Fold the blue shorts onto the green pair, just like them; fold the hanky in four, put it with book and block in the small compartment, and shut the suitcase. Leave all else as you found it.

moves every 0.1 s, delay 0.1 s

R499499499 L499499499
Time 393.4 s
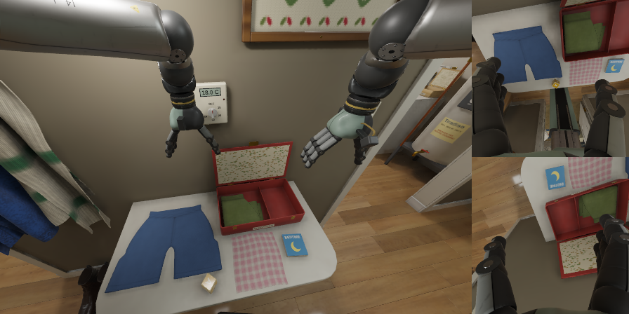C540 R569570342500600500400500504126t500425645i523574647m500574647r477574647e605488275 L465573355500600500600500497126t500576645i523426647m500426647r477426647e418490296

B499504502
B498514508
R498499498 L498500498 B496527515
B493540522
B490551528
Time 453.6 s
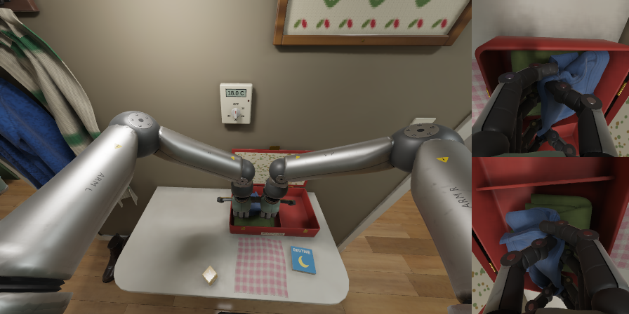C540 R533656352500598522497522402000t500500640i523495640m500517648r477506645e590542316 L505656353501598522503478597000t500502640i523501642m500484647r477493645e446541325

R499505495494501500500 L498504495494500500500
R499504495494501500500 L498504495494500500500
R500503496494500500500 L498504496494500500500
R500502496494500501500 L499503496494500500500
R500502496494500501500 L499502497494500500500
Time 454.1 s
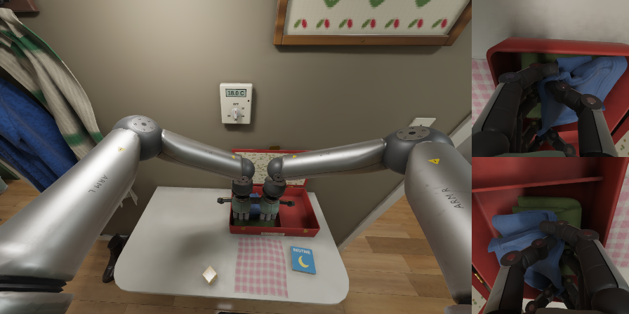C540 R533659350501599511497511401000t500500640i523495640m500517648r477506645e588544317 L505659351501599511503489599000t500502640i523501641m500484647r477493645e447544325

R500502497494500500500 L499503497495500500500
R500502497494500500500 L499503497495500501500
R500502497495500500500 L498502497495500501500
L498500498497500500500
hold
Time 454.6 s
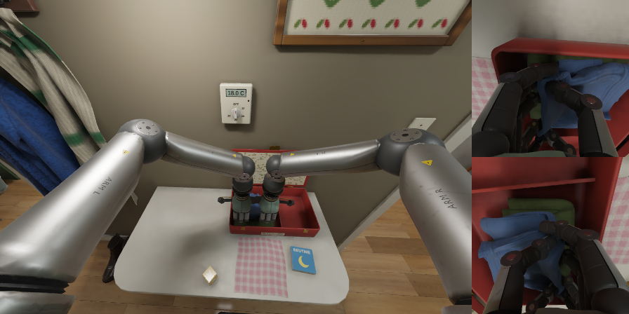C540 R533661349500600501496501400000t500500640i523495640m500517649r477506645e586546318 L505661349500600501503499600000t500502640i523501641m500484647r477493645e448546326

L499499499
hold
R500499499
R500499499499500500500
R500499498498500500500 L498500498498500500500
R500499496497500500500 L498500497496500500500
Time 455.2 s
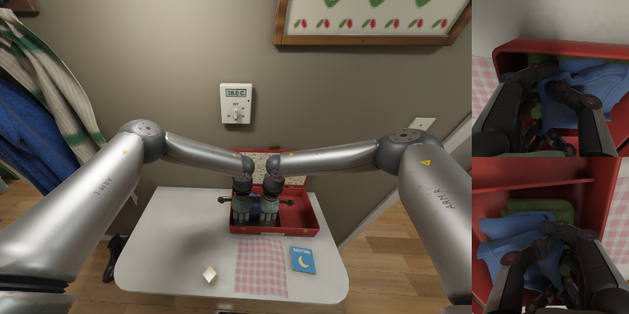C540 R533661348500600500497500400000t500500640i523495640m500517649r477506645e586546318 L505661349500600500504500600000t500502640i523501641m500484647r477493645e448546326

R499499496496500500500 L499499496496500501500
R500499496496500500500 L499499496496500501500
R500499496497500500500 L499499496497500500500
R500499497497500500500t500518488r500487494 L499499497497500500500
R500498498498500500500t500509494i500506502m500482493r500493497 Lt500490494i500497501m500515495r500506497
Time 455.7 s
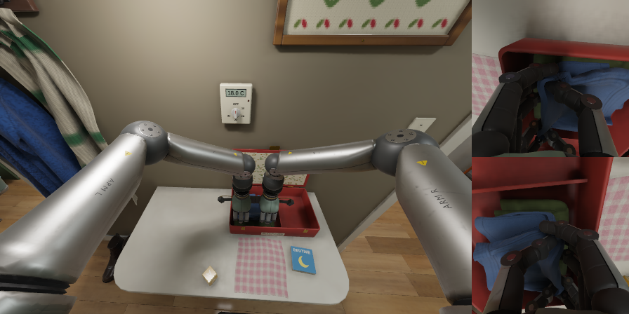C540 R533661347500600494497494400000t500501640i523495640m500518649r477506645e585546318 L505661348500600494504506600000t500502640i523501641m500484647r477493645e449547325

R500498498498500500500t500491502i500517505m500494496r500506500e497499501 L499499498498500500500t500508502i500486504m500503498r500494501
Rt500478505i500525506m500503498r500514501e496498501 Lt500520505i500479505m500495500r500486502
Rt500476505i500523505m500505498r500515501 L499498499t500522505i500480504m500493500r500486502
R499498499t500478504i500519503m500507500r500512501 Lt500519503
R499498499499500500500t500490501i500508501m500504500r500505500 L500498499499500500500t500509501i500494501m500497500
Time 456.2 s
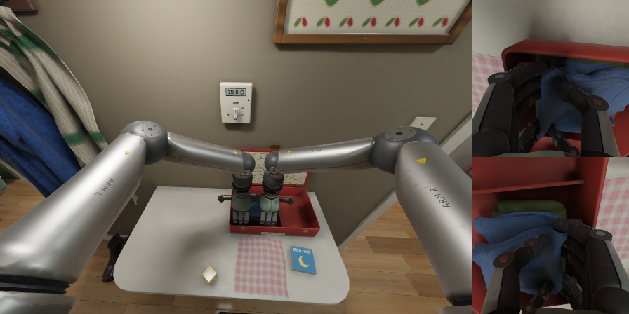C540 R533660347500600491497491400016t500485644i523517646m500519646r477517646e584545318 L505660348500600491504509600017t500516644i523483646m500481647r477482647e449546325

Rt500497500i500501500m500501500 Lt500503500i500499500r500499500
hold
R499499499t500501500 L499498499
R499498499
Ri500499500
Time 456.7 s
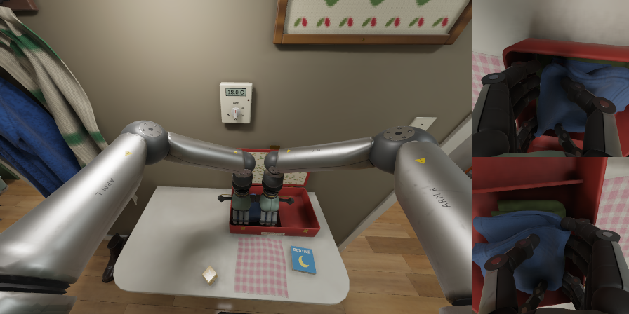C540 R533659347500599490497490401029t500476645i523523647m500523647r477522646e583545318 L505659347500599490504510599028t500524645i523478647m500478647r477478647e449546325

R500498499 L500498499
R500498499
hold
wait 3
R500499499 L500499499
R501499498
